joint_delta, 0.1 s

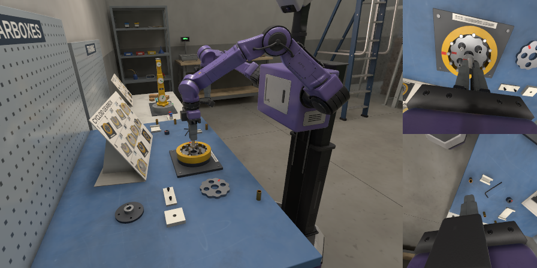R joints 133 71 67 127 71 120 68, 381 -261 203, 0 0 -100, 82 57 0, 0. L joints 141 -13 19 82 15 -67 43, 541 51 119, 0 0 -100, 0 100 0, 10. Torso joints 719. Base. Camera 728 894 514, -23 -88 -41, -96 27 -3

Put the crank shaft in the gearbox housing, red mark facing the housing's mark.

R500500500500500500500503 L498499499500499504500490 B500500500
